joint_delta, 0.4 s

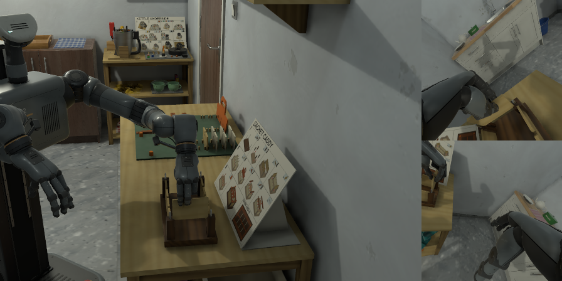R joints 25 65 5 124 62 -98 35, 535 -336 273, 0 0 -100, 100 0 0, 96, tips 17 -13 122, 29 106 123, 6 107 125, -18 107 121. L joints 68 28 -44 72 69 -67 -4, 711 -2 157, 2 -3 -100, -62 78 -4, 1, tips 17 -37 124, 24 -55 125, 6 -56 124, -13 -42 56. Torso joints 540. Base. Camera 1363 -1011 879, -45 80 -40, 87 49 2

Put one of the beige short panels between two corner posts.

L486494494492493517491499t502486495i499509497m500505497r500500500 B500500500
